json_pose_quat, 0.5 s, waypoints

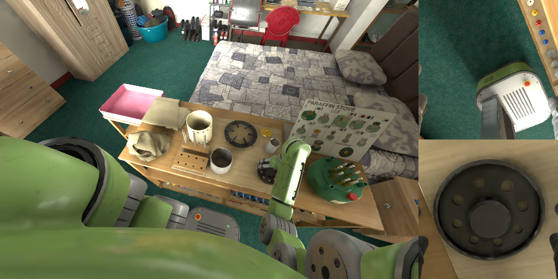R 434 -242 47, 0 0 -100, 18 98 0, 126, tips 19 -74 147, 18 73 146, -18 74 147, -18 -74 146. L 83 528 49, 0 0 -100, 87 -50 0, 126, tips 18 74 147, 18 -74 147, -18 -74 147, -18 74 147. Base. Camera 98 19 781, 51 14 -85, 26 -97 0
{"right": {"position": [0.434, -0.242, 0.047], "rotation": [0.001, -0.092, -0.996, 0.000], "gripper": 0.126, "thumb": [0.019, -0.074, 0.147], "index": [0.018, 0.073, 0.146], "middle": [-0.018, 0.074, 0.147], "ring": [-0.018, -0.074, 0.146]}, "left": {"position": [0.083, 0.528, 0.049], "rotation": [0.001, -0.865, -0.502, -0.001], "gripper": 0.126, "thumb": [0.018, 0.074, 0.147], "index": [0.018, -0.074, 0.147], "middle": [-0.018, -0.074, 0.147], "ring": [-0.018, 0.074, 0.147]}, "base": [0.000, 0.000, 0.000]}

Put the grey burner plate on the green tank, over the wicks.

{"right": {"position": [0.435, -0.241, 0.022], "rotation": [0.000, -0.092, -0.996, -0.001], "thumb": [0.019, -0.075, 0.147], "index": [0.018, 0.074, 0.146], "middle": [-0.018, 0.074, 0.146]}}
